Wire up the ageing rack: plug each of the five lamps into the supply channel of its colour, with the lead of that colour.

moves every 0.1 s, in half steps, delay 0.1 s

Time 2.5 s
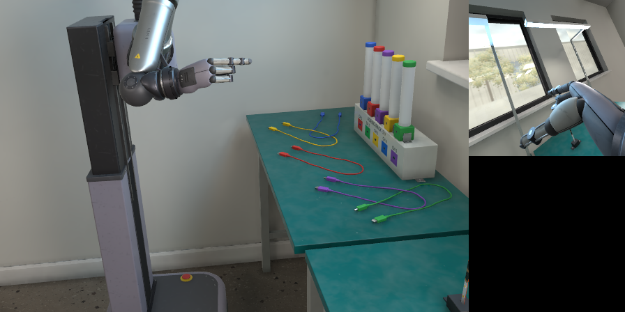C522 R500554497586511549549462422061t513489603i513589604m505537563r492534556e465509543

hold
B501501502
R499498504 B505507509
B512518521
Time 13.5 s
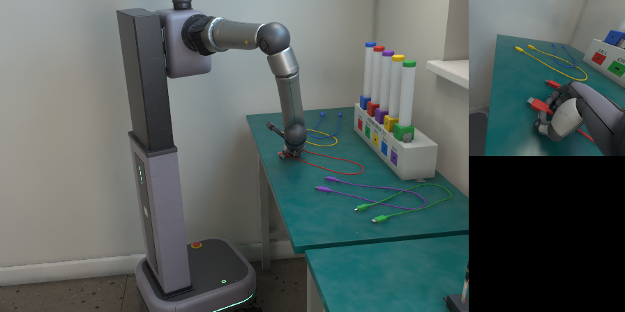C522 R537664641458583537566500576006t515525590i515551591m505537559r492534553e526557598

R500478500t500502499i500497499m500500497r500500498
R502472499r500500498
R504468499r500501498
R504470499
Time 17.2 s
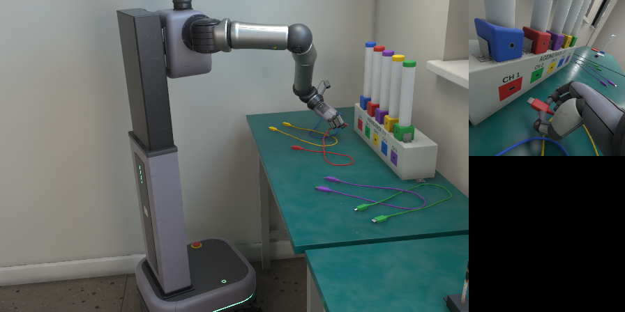C522 R592653677553584511525497403006t515525590i515551592m506537553r492537547e548566644

R535500507500512500500t501506498
R519498503t501504499i501495498
Rt500502499i500497498
Rm500500501r500499501
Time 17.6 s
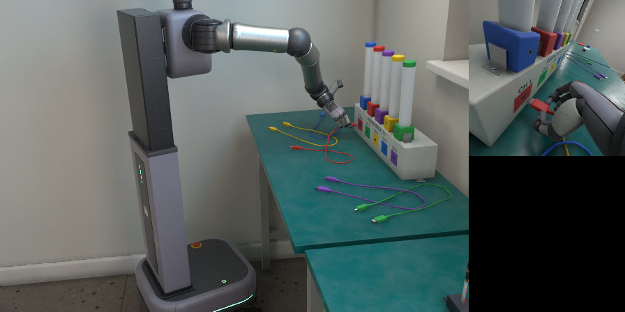C522 R599654679553585504512497401006t515525590i515551592m506537553r492537547e547570651

Rm500500502r500499502
hold
R498498501502500499500
R502498499504502501500
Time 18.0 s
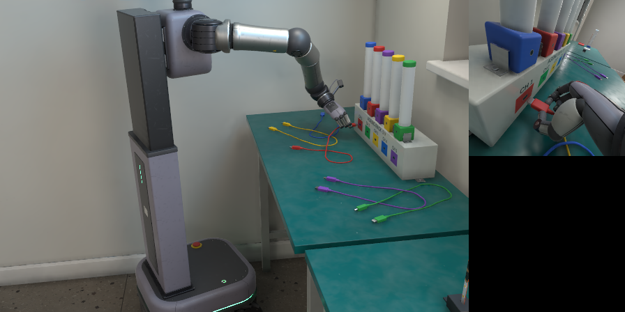C522 R599654679553585504512497401006t515525590i515551591m506537555r492536549e547570651

R506498498
R508498500
R509498502502502499500
R507498502
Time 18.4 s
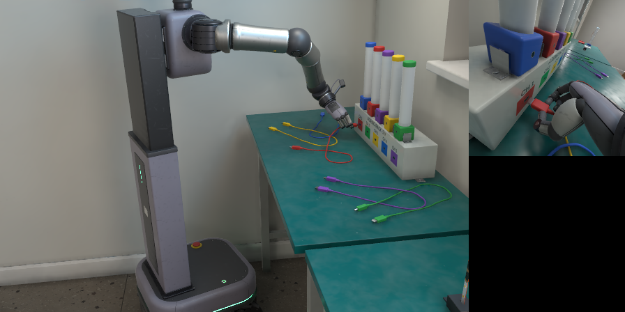C522 R600654679553585505511499401006t515525590i515551591m506537555r492536549e547570651

R507498502
R507498502
hold
Ri501496499m500500501r500499501
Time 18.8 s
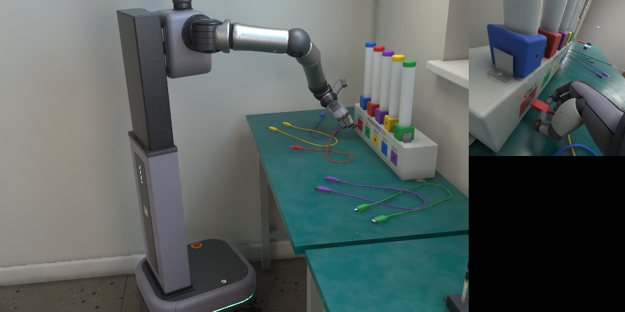C522 R602654679553585506511500401006t514525590i515551591m506537555r492536549e547570651

R502498501t501503499i501496498
Rt501504499i501495498m500500499r500500499
Ri501494498
Rt501505498i501494497m500500498r500501498
Rt502507498i502492496
Rt503515493i503485491
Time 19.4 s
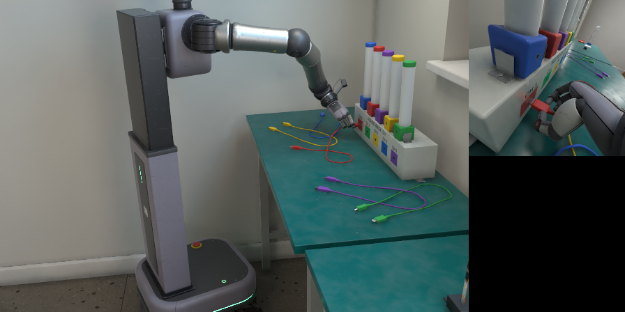C522 R602654679553585506511500401006t514525590i515551591m506537554r492536548e547570651

R503500503t504523486i505478484
R505500505t504526484i505476481
R508500506t505526483m500500499
R512500507i506476480
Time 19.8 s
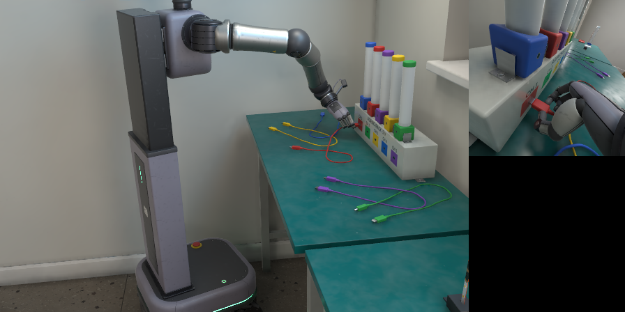C522 R602654679553585505511500401006t514526590i515551592m506537554r492536548e547571652

R517500508t504526482r500500499
R521498507
R522498506
R522496506
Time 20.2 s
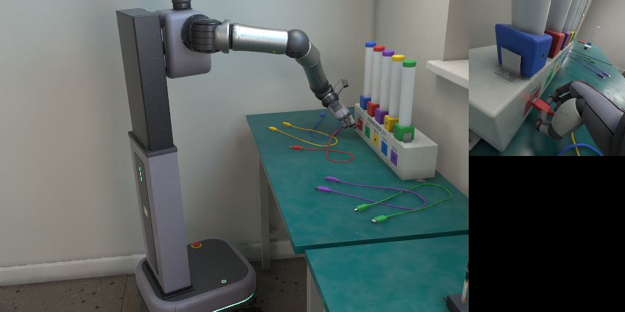C522 R603654680553585505511500401005t514526591i515551591m506537553r492536547e547571653

hold
R520496505
hold
hold
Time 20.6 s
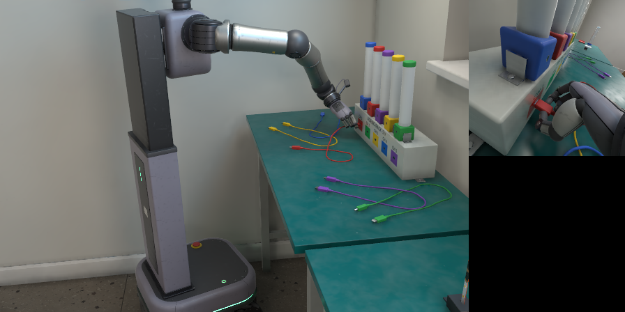C522 R604654680553585505510499401005t513527590i515551591m506537553r492536547e547572654

R514496505
hold
R516496504
R518496504
hold
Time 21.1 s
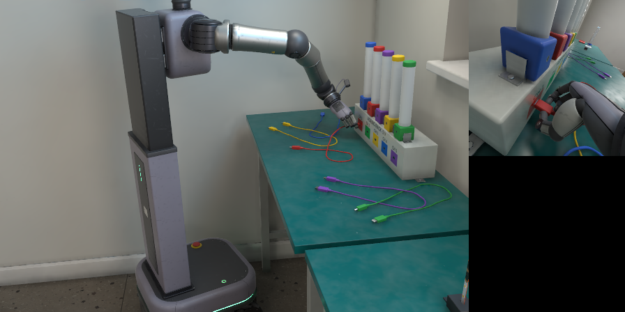C522 R605654680553585505510499401005t513527590i515551592m506537553r492536547e547572654

hold
hold
R505498503
R496498501t505520488i505480487
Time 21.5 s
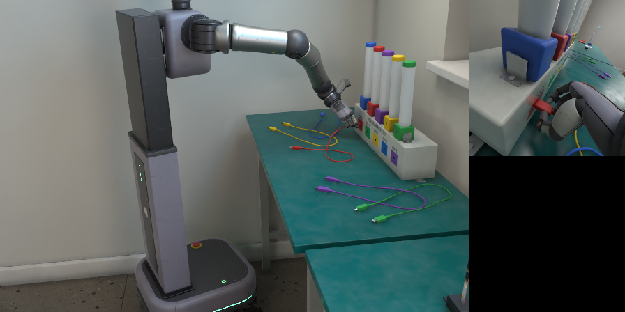C522 R605654680553585505511500401005t512527590i515551592m506537553r492536547e547572653

R494498500t501507497i501492497
Rt500499500i500501500
Rt500498500i500502500
Rt500496500i500503500
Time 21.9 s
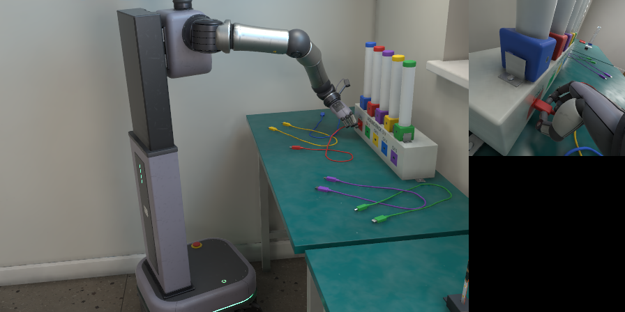C522 R605654680553584506511500401007t512526590i515553592m506537553r492536547e547571653

Rt500495500i500504499
Rt500493500i499507499m500499504r500499504
Rt501496500m500500505
Ri499503500m500500505r500500505
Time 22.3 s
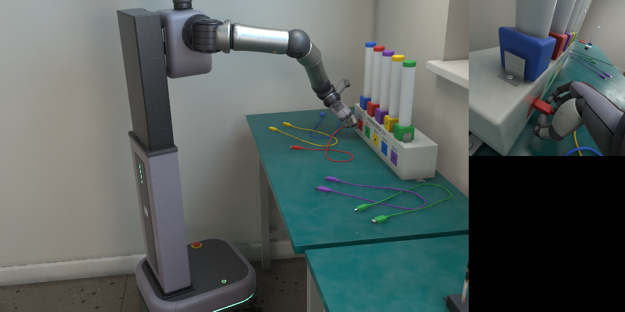C522 R604654679553585506511500401015t512520590i514558591m506537555r492535549e547571653

Rt502500500m500500505r500499505
R498496501m500500504
R490482503m500500503r500499503
R481466507500494500500e504482478
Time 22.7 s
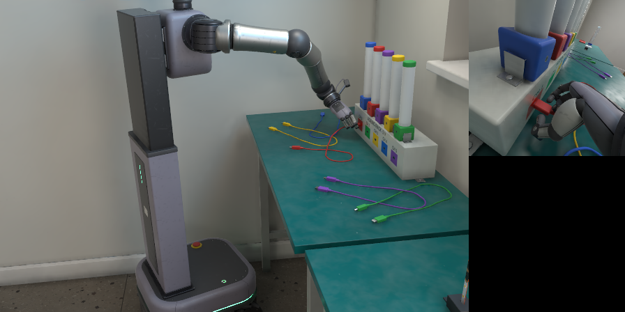C522 R604654679553585506511500401017t514519590i514560591m506537561r492534554e547571653

R472458533500478500500e504472476
R465458561499458498500m500500501e503464487
R462468591499440498500e502466506
R462480606499430498500e501472510
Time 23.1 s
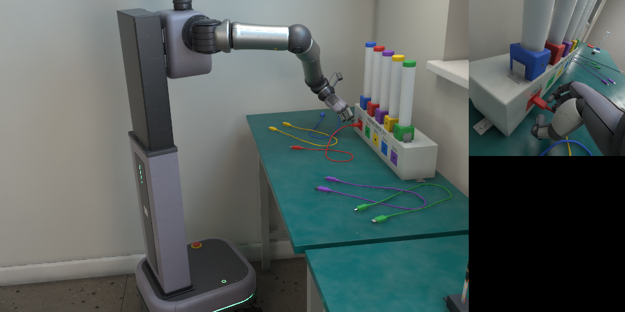C522 R599647688551584516531499405017t514519590i514560591m506537562r492534555e548565650

R462490614502424499500
R463494616502422499500
R463494616502424499500
R463498616501424498500
